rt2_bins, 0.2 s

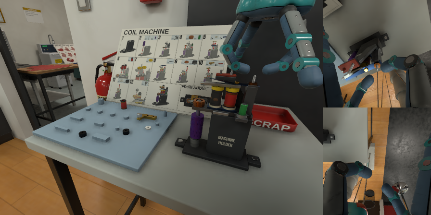R 403 -251 252, 0 0 -100, -69 -73 0, 27, tips 0 -20 111, 94 0 110, 0 20 111, -94 0 110. L 431 -15 170, -1 0 -100, 29 -96 0, 20, tips 0 16 111, 95 0 110, 0 -17 111, -97 0 108. Base. Head 22 24. Camera 162 35 216, 85 34 -41, 37 -93 0

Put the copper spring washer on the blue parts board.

0 128 128 128 128 128 128 201 128 128 128 128 128 128 128 128 128 128 128 128 128 128 124 128 128 128 215 128 128 128 128 128 128 128 128 128 128 128 128 128 128 128 128 128
